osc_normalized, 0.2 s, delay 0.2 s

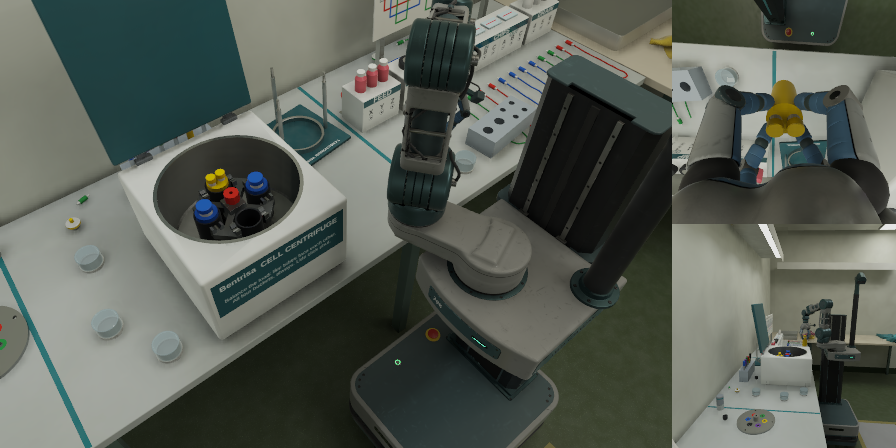R -92 -314 251, -1 0 -100, 75 -67 -1, 43, tips 0 -30 157, 31 0 157, 0 31 157, -31 0 157. Base. Camera 668 302 1053, -39 -51 -77, -78 62 -1

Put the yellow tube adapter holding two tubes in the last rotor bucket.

[0.225, -0.067, 0.187, 0.000, 0.000, 0.000, 0.65, 0.000, 0.000, 0.000, 0.000, 0.000, 0.000, 0.000, 0.000, 0.000, 0.000, 0.000, 0.000, 0.000, 0.000, 0.000]
